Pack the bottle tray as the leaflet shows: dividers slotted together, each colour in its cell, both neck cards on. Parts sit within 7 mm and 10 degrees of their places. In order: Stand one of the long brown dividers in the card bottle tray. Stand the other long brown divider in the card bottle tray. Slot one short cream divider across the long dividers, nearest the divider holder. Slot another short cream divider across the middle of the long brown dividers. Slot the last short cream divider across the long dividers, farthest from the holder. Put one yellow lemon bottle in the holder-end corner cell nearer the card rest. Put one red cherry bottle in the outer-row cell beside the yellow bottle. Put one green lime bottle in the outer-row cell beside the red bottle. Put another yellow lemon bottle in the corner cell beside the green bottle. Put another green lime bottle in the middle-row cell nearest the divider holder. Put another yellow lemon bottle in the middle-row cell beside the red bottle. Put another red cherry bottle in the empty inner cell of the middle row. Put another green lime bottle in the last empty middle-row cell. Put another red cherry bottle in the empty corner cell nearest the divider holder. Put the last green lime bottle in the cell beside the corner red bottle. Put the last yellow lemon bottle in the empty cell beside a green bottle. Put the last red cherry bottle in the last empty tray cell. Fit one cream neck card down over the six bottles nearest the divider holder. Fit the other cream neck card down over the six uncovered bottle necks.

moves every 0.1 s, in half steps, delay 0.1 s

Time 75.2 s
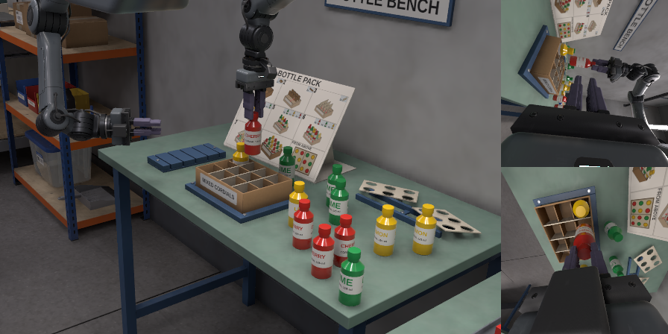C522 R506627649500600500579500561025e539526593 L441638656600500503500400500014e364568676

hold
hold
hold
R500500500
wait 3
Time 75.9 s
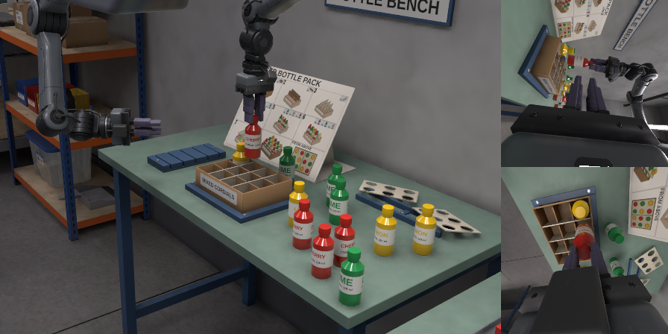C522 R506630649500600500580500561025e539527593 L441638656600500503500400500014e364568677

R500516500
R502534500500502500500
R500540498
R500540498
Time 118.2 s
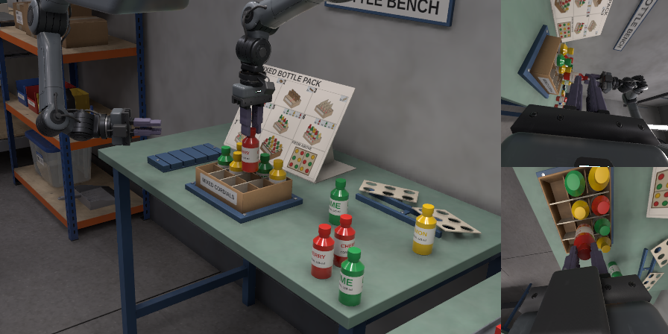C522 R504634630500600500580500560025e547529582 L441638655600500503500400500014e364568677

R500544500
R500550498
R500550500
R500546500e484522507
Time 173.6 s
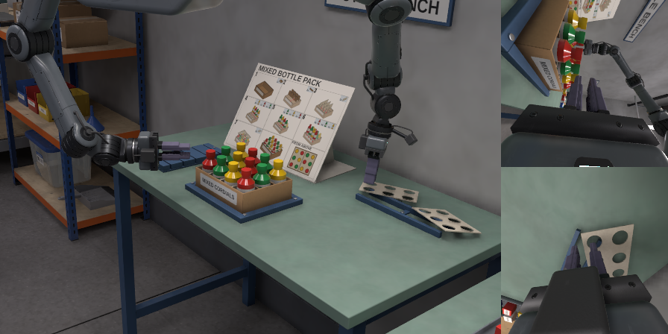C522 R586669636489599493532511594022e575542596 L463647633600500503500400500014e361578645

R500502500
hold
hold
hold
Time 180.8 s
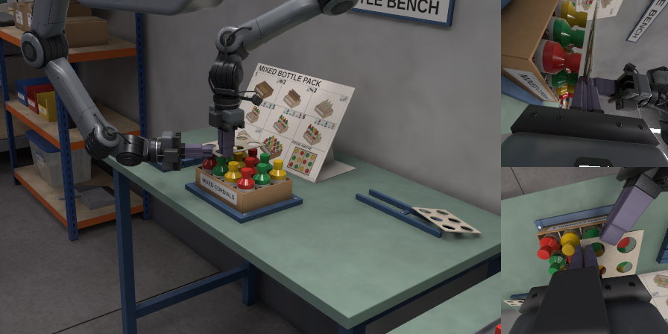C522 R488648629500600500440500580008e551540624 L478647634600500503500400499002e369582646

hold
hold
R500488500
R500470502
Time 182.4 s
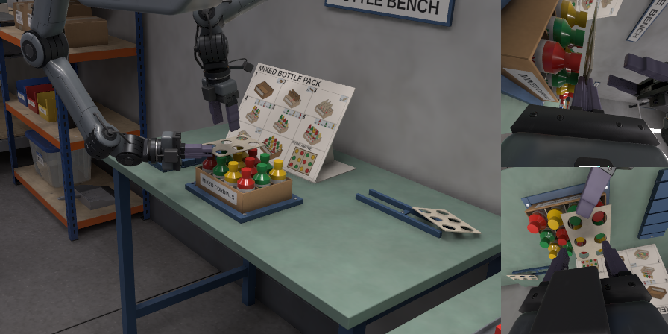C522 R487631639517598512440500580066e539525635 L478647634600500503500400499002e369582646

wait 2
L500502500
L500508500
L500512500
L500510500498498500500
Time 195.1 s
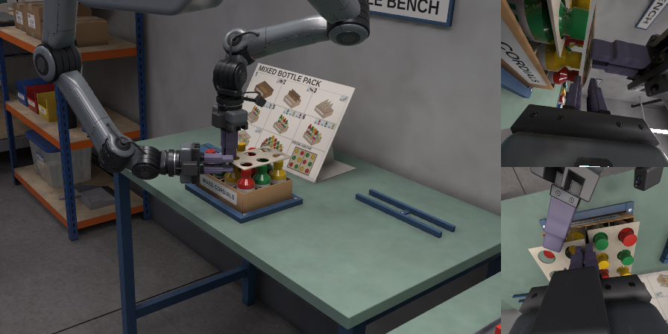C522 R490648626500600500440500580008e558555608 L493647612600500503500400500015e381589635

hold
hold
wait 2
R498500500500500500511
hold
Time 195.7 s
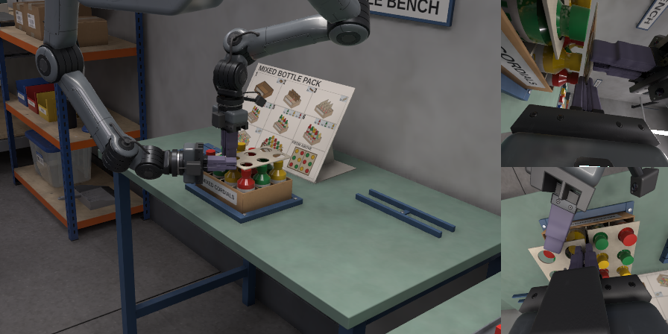C522 R490648626500600500440500580008e558555608 L495647612600500504500400500002e381589635

L500500500500500500500
hold
hold
hold
R502490500e502486511
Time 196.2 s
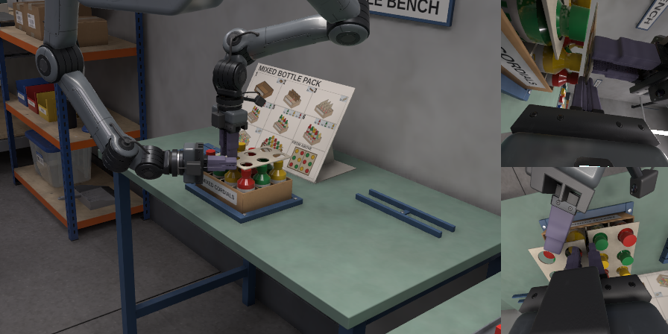C522 R489648626500600500440500580019e557555608 L495647612600500504500400500002e381589635

R502472500e506468524
R509458498503500496500e506452534 L502500500
R523454488506500491500e507440538
R537456479509500487540e505434538
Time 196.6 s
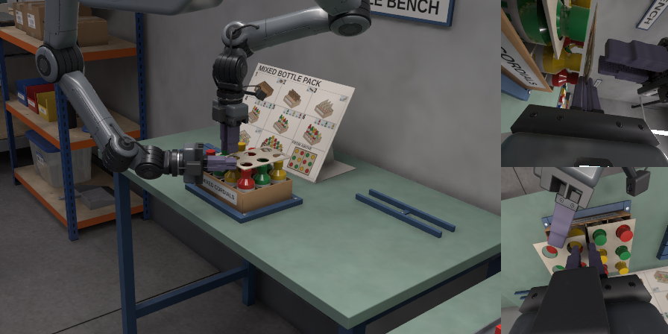C522 R490642626501600501440500580019e558549613 L495647612600500504500400500002e382589635

R551458471514500482540e498432540
R551466471514500482540e490440539
R539476479509500487540e483450533
R525484487504500491529e482462529
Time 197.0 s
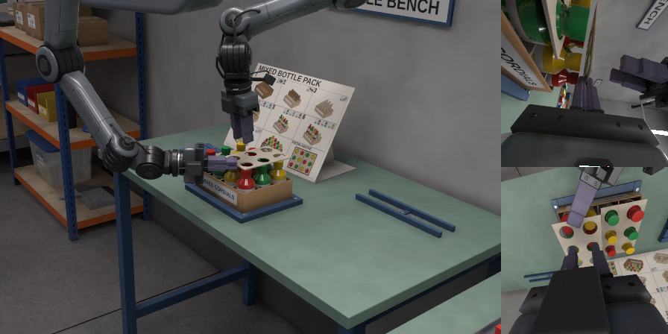C522 R499634621511599509439499580030e558535621 L495647612600500504500400500002e382589635

R511492494e484474521
R503498496500500498500e489488512
hold
hold
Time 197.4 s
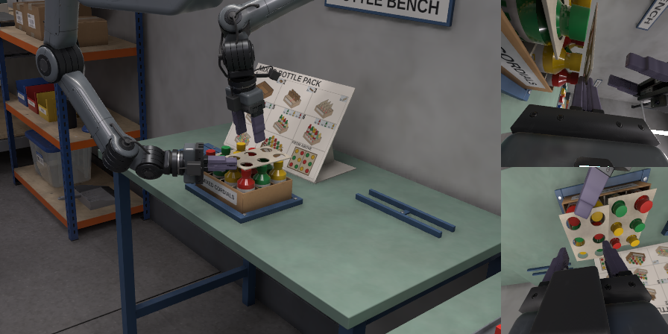C522 R503631618516598513440500580066e555528626 L495647612600500504500400500002e382589635

hold
hold
R500500500
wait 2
L500502500
L498506500
L498510502
L498512502
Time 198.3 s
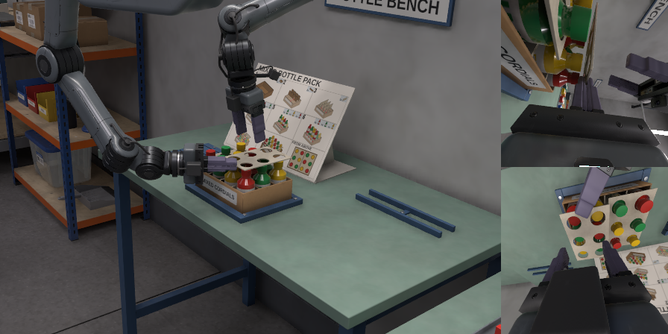C522 R504631618517598513440500580066e555528626 L495647612600500504500400500002e382589635

L500512502
L500512500500498500500
L500510500
L500510500
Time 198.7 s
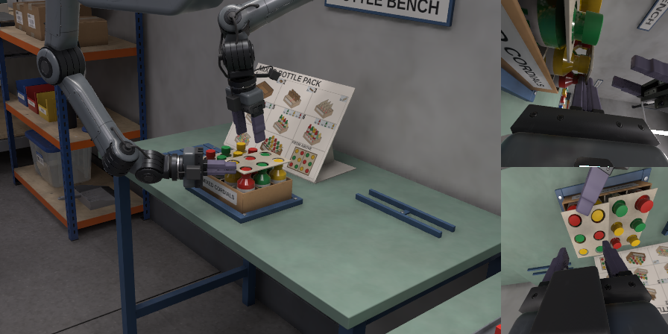C522 R504631618517598513440500580066e555528626 L494650612600500504500400500002e383590633

L500510502
L500512500
L498512500
L500510500
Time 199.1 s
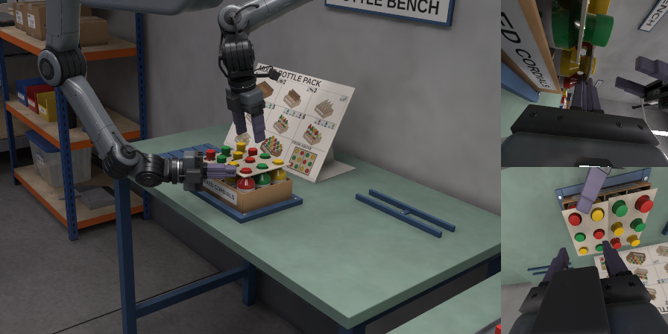C522 R504631618517598513440500580066e555528626 L494652612600500504500400500002e384590631

L500510500
L500510500
L500512500
L500510500
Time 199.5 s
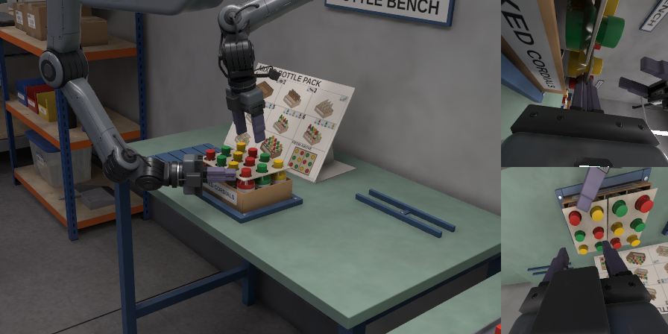C522 R504631618517598513440500580066e555528626 L494655612600500504500400500002e386591629

hold
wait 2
L500500500500500500510
L500500500500500500507
hold
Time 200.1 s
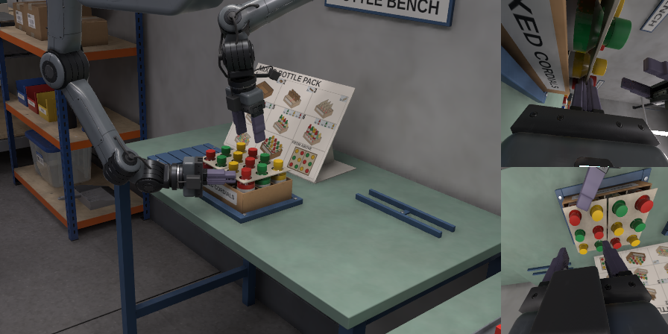C522 R504631618517598513440500580066e555528626 L494656612600500504500400500002e386591628

hold
hold
hold
R497492504 L490500500
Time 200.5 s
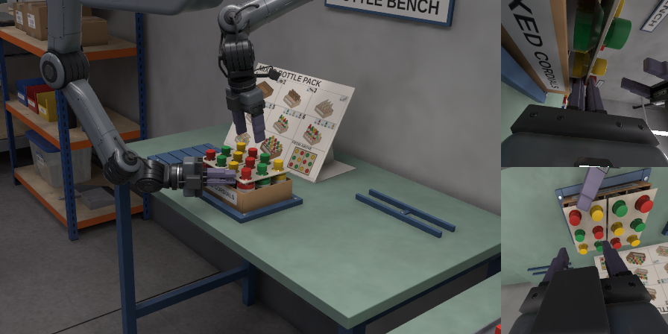C522 R504631618517598513440500580066e555528626 L494656612600500504500400500008e386591628

R492478511e487476516 L472498498
R486466518e474450529 L458498498
R483456523e471438531 L451498499
R486456522e468438526 L453486499
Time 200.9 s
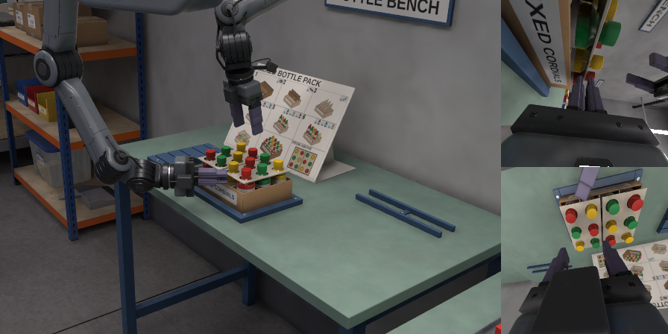C522 R501625621516598513440500580066e552523629 L488656612600500504500400500008e382590629

R489466514e473446521 L451472499
R490480508 L443460499
R495490505 L437450498
L444450497500500498540
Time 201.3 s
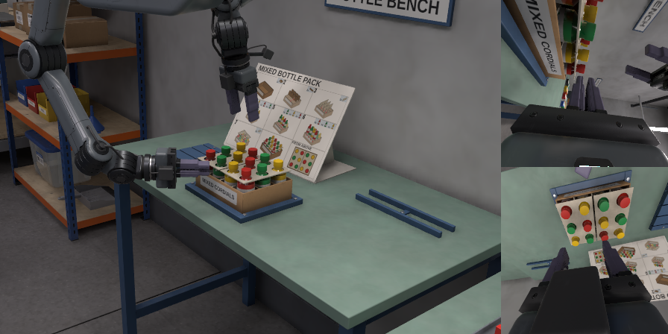C522 R499619624517598513440500580066e547512634 L477650612600501505501400500008e371586633

L458460498500500498540
R500500500 L476476497500500500540
L490490500500500500540
L496496499500502498540
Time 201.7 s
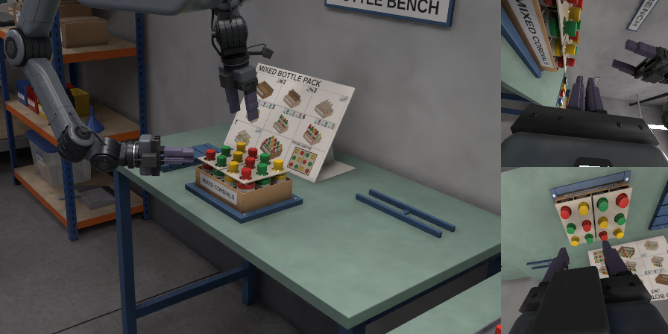C522 R499618624516598513440500580066e547512634 L467641611600501505501400500014e361581639

L498498500500502498535
L500500500500500500500
hold
hold
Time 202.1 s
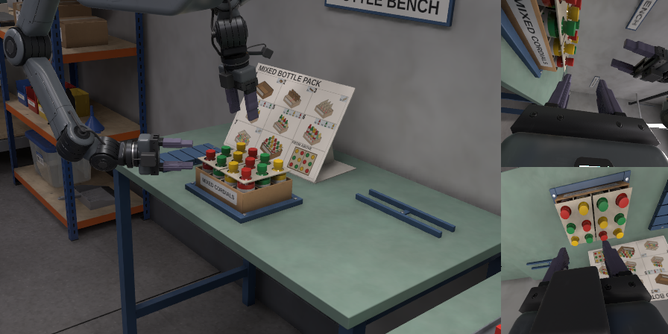C522 R499618624516598513440500580066e547512634 L467641611600500504500400500053e361580639

hold
hold
hold
hold
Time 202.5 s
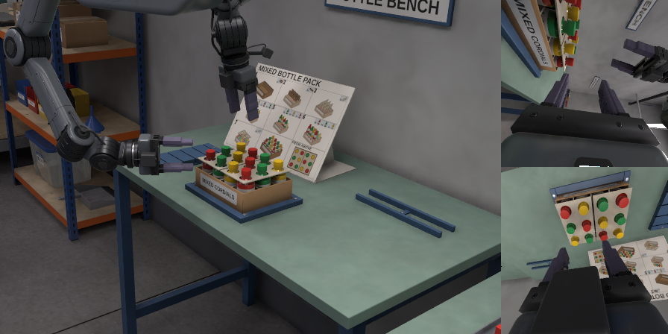C522 R499618624517598513440500580066e547512634 L467641611600500504500400500056e361580639

hold
hold
hold
hold
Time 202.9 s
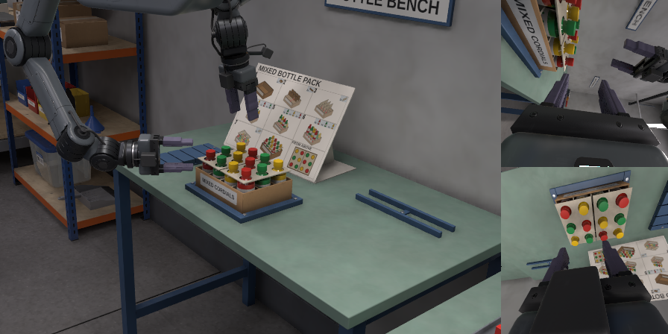C522 R499618624516598513440500580066e547512634 L467641611600500504500400500056e361580639

done
